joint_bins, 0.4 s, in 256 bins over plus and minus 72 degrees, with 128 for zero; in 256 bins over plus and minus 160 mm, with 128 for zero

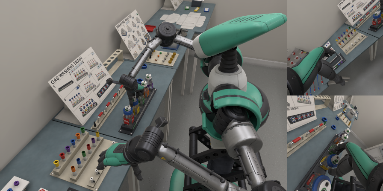R joints 117 16 -118 93 99 -103 164, 469 -103 126, -1 1 -100, -7 -100 -1, 60, tips 14 8 124, 25 82 126, 6 84 125, -10 41 60, -22 41 54. L joints 110 107 -75 116 105 -79 -8, 378 433 298, -1 0 -100, -94 34 1, 96, tips 15 12 123, 21 -106 124, 4 -106 125, -13 -107 122, -28 -104 102. Torso joints 237. Base. Camera 231 828 908, 15 -77 -62, -98 -18 -2

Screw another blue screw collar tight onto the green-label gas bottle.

137 131 126 134 128 130 118 170 128 128 128 127 130 128 128 130 128 128 128 129 128 128 130 128 128 128 128 128 128 128 255 128 128 128 128 128 128 128 128 128 128 128 128 128 128 128 129 128 128 128
